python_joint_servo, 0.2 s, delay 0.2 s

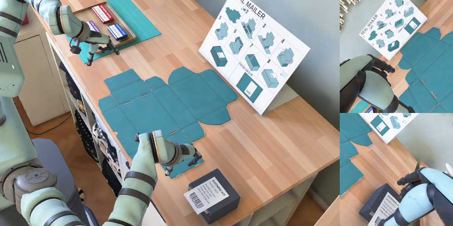R joints 81 105 -52 123 112 -81 68, 462 -335 193, 0 0 -100, 100 0 0, 70, tips 13 -10 103, 15 89 104, 3 55 96. L joints 128 65 -73 119 129 -111 119, 427 93 278, 0 0 -100, -100 0 0, 61, tips 13 11 103, 13 -89 104, 5 -37 63. Torso joints 221. Base. Camera 145 -790 1108, 32 54 -78, 86 -51 0
right.servo_j([1.416, 1.839, -0.910, 2.140, 1.963, -1.421, 1.187])
right.gripper.move(0.070)
right.move_thumb(0.013, -0.010, 0.103)
right.move_index(0.015, 0.089, 0.104)
right.move_middle(0.003, 0.055, 0.096)
left.servo_j([2.231, 1.127, -1.272, 2.078, 2.252, -1.932, 2.085])
left.gripper.move(0.061)
left.move_thumb(0.013, 0.011, 0.103)
left.move_index(0.013, -0.089, 0.104)
left.move_middle(0.005, -0.037, 0.063)
torso.move(0.221)
base.move(0.000, 0.000, 0.000)

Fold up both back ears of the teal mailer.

right.gripper.move(0.061)
right.move_index(0.014, 0.089, 0.104)
right.move_middle(0.005, 0.037, 0.064)
left.move_thumb(0.013, 0.010, 0.103)
